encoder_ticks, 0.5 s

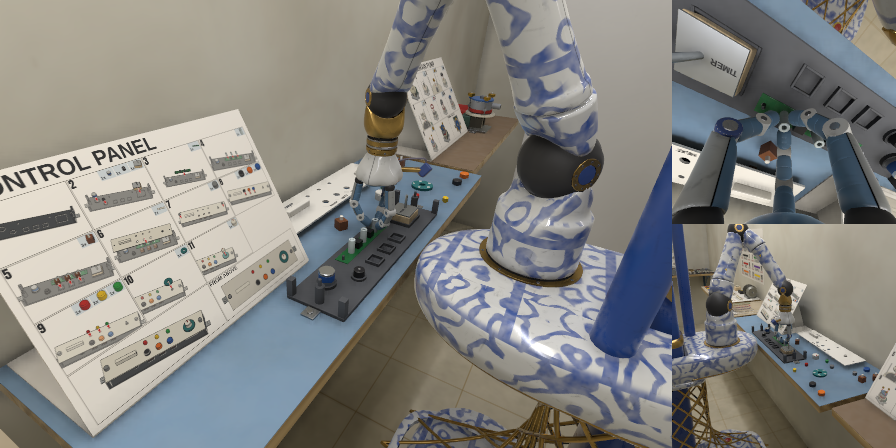R joints -48 25 -61 138 40 36 -134, 359 -33 37, 0 0 -100, 0 100 0, 14, tips 0 -15 146, 13 7 146, -13 7 146. Torso joints 527. Base. Camera 57 663 433, 43 -76 -48, -86 -51 3
1504,2334,1358,3618,2498,2455,524,14,0,-15,146,13,7,146,-13,7,146,527,0,0,2048

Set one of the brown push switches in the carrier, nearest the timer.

1470,2315,1322,3614,2462,2472,555,21,0,-18,146,16,9,146,-17,10,146,527,0,0,2048
